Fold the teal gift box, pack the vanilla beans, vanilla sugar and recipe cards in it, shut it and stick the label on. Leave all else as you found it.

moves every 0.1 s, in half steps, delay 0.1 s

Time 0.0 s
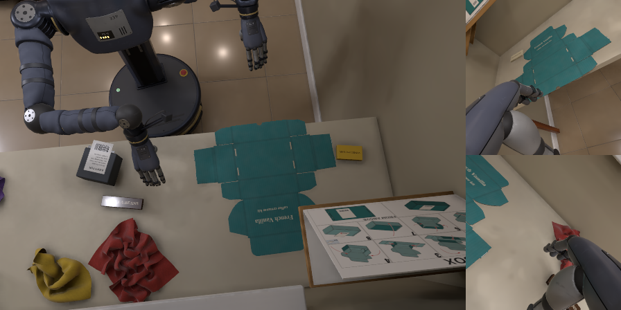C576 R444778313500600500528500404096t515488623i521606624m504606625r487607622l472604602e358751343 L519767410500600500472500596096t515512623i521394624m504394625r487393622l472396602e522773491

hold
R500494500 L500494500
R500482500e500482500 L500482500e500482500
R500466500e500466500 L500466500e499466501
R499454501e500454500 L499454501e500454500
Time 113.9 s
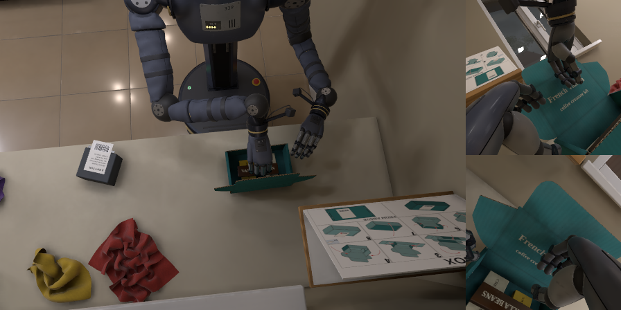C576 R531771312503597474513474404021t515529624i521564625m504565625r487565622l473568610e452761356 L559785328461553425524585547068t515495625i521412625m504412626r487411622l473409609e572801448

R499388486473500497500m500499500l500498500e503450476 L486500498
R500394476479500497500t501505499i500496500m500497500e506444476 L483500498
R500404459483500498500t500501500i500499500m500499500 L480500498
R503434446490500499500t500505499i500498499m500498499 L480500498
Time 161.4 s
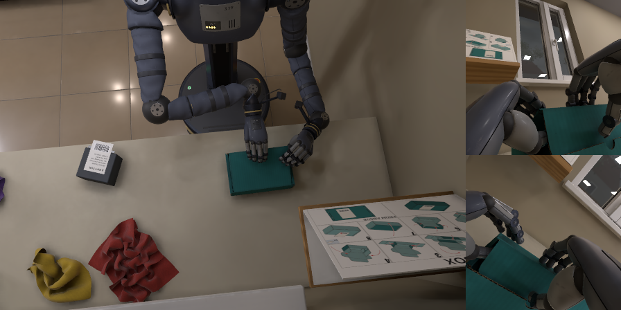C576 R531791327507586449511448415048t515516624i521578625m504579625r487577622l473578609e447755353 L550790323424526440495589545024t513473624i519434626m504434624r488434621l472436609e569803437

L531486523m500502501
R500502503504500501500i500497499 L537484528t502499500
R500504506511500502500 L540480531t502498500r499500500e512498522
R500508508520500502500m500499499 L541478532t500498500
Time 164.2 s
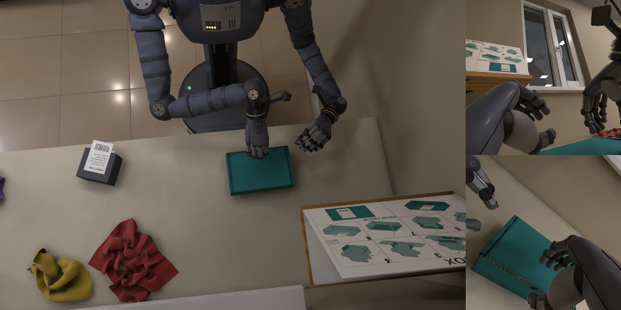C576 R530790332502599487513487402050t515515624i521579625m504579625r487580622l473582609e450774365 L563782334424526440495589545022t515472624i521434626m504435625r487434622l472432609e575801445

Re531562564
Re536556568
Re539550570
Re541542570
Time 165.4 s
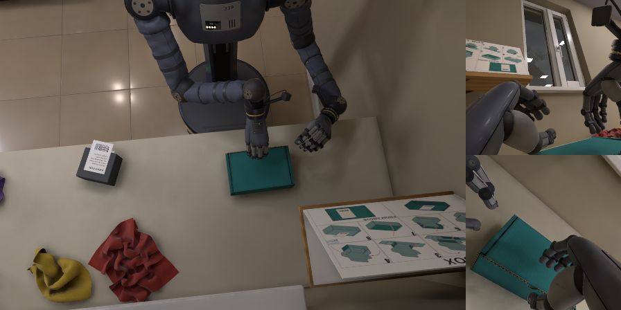C576 R530790333502599486512486402050t515515624i521579625m504579625r487580622l473582609e461788384 L563782334424526440495589545022t515472624i521434626m504435625r487434622l472432609e575801445

hold
hold
hold
B498500498
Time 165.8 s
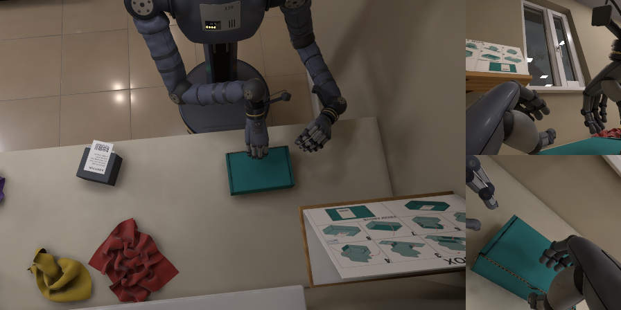C576 R530790332502599486512486402050t515515624i521579625m504579625r487580622l473582609e460788382 L563782334424526440495589545022t515472624i521434626m504435625r487434622l472432609e575801445

L500500500 B489500491
B474500479
R497496506 L497496506 B459501467
R496494510 B449502459
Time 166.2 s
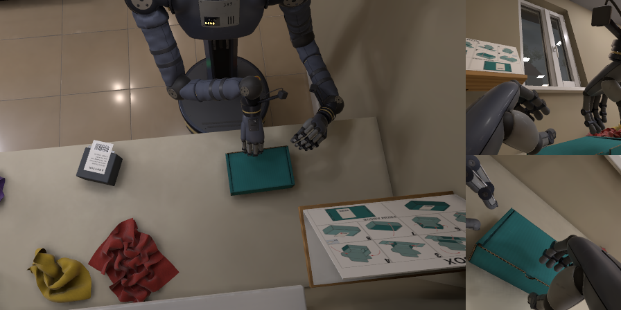C576 R523791340501599487507487401050t515515624i521579625m504579625r487580622l473582609e455787394 L556783339421526445497589545022t515472624i521434626m504435625r487434622l472432609e574801450

B444502455
L499500501 B446502458
B453502463
L501502496 B465501473
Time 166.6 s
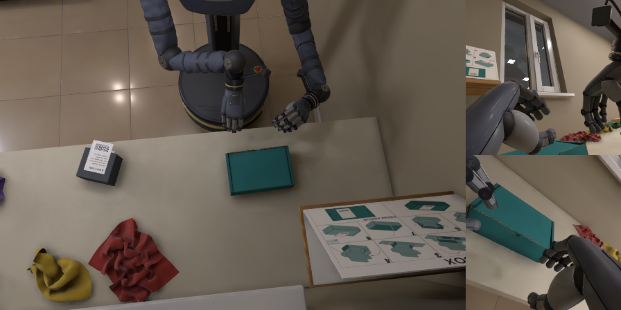C576 R508790361499599486494486401050t515515624i521579625m504579625r487580622l473582609e448788422 L540782356414525455503589545022t515472624i521434626m504435625r487434622l472432609e572801463

B481500486
R501502496 L503502494
hold
hold
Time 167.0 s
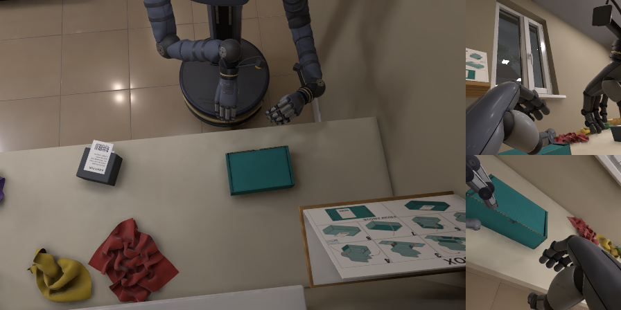C576 R505790365499599486492486401050t515515624i521579625m504579625r487580622l473582609e447788428 L538783359413526457504589545022t515472624i521434626m504435625r487434622l472432609e572801466

hold
hold
hold
hold
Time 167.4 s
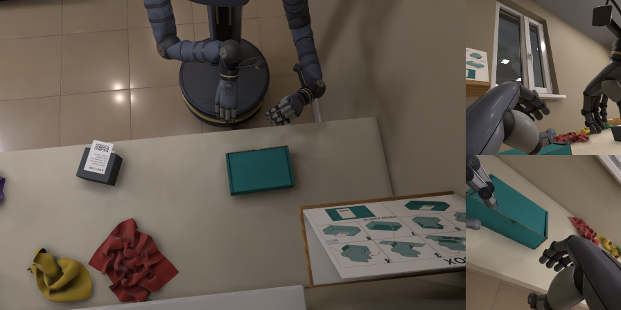C576 R505790365499599486492486401050t515515624i521579625m504579625r487580622l473582609e447788428 L538782359413526457504589545022t515472624i521434626m504435625r487434622l472432609e572801466

hold
R500500500
Rt500501500i500499500m500499500r500499500l500499500 Lt500501500m500498500r500499500l500499500
R481496491496498499500t500510500i500491500m500491500r500491500l500491500e471496490 Lt500503500i500498500m500497500r500497500l500497500
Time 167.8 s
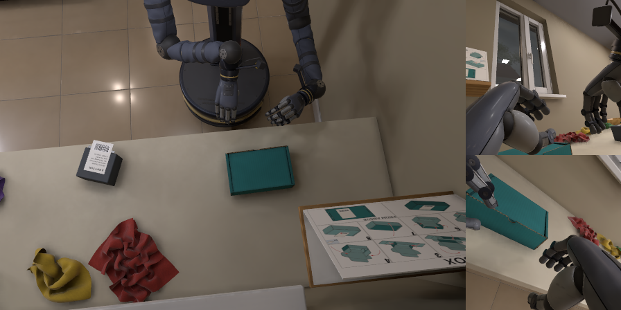C576 R505790365499599486492486401049t515515624i521579625m504579625r487580622l473581609e447788428 L538782359413526457504589545023t515472624i521434626m504435625r487434622l472432609e572801466

R451490474489496498500t501505500i500498500m500499500r500494500l500494500e431494483 Lm500497500
R416486461481494494500t501516497i500492499m500496499r500494500l500495500e401500496
R390482451476492491500t500504500i500495500m500495500r500495500l500496500e383504515
R378482453473490491500i500495500m500495500r500495500l500495500 L495494490501502493500
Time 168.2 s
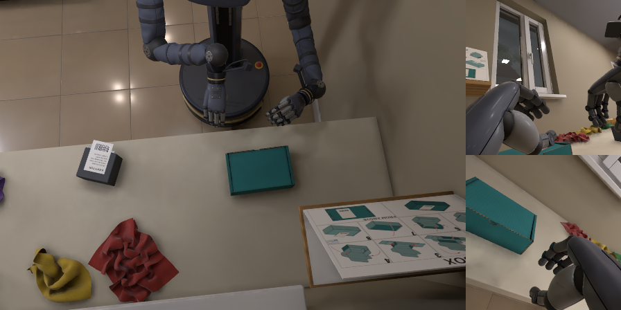C576 R490787356503596474495474404029t516527623i521571625m504573625r487572622l473574609e428787427 L538782359413526457504589545028t515475624i521432626m504432626r487431622l472429609e572801466

R375482456470490491500t499499501i500497500m500496500r500496500 L493490475503508481500
R375486462470490491500t500504499i500497499 L490484455506512467500
R374488466470490491500t502518495i500490498m500495499e377486566 L486482441507516457500
R374490474470490491500t501504499i500498500m500499500e382476573 L482480434508516453500
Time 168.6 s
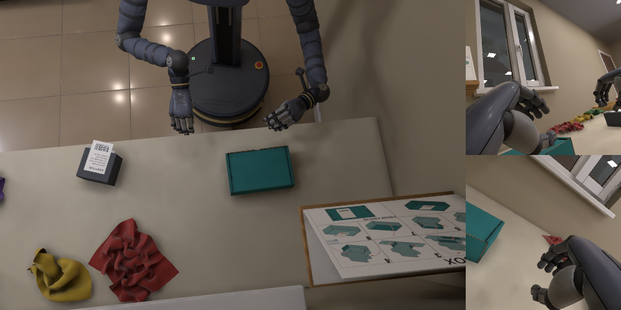C576 R463784347512588454500454411021t515531623i521565624m504569625r487568622l473570609e401786439 L536780351418545466527584546028t515475624i521432626m504432626r487431622l472429609e584795453

R373494482470490491500t501511497i500494499m500496499 L480480433509516451500
R372496489470490491500t499490503i500505502m500500501 L482482434509516451500
R371498493470490491500i500504501 L482486434508516450500
R370500500470490491500 L480488433509516449500
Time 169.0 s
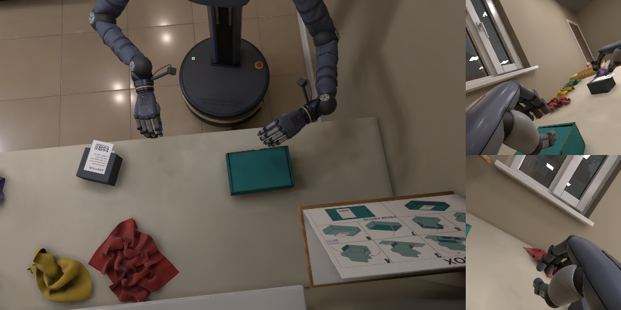C576 R436782343521575438503436423021t515530624i521566625m504567625r487568622l473570609e380779457 L532778337436574479560566546028t515475624i521432626m504432626r487431622l472429609e594781430

R370504506470490491500 L480490433509516449500
R372506513471490490500 L480492433509518451500
R371508520470490491500 L477494433509518451500
R368510526470490491500 L477496433508516450500
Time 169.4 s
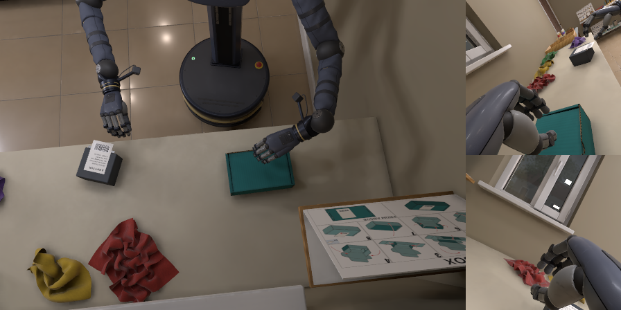C576 R409782345530559425504421439025t515527624i521567625m504567626r487568622l473570609e372773472 L529778323465593492584536540028t515475624i521432626m504432626r487431622l472429609e588764406

R368514531471490493500 L476498435506516452500
R382514531474492493500 L479500443507516457500
R404512528478492494500 L482500451504512463500
R440508521486494495500 L490500469503508476500
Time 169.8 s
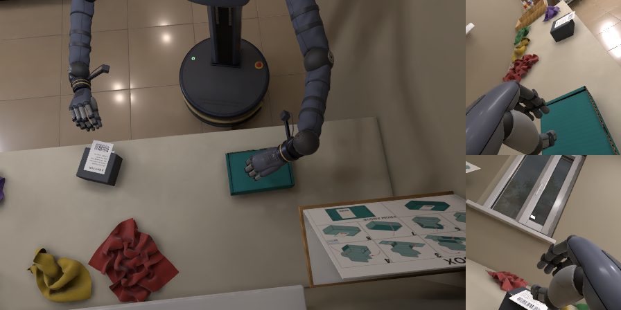C576 R383784351538542418503411455025t515527624i521567625m504567626r487568622l473570609e370771477 L526778311495600500595505531028t515475624i521432626m504432626r487431622l472429609e572747390

R478502509 L497500489
L501500499500500497500
R506498500
hold
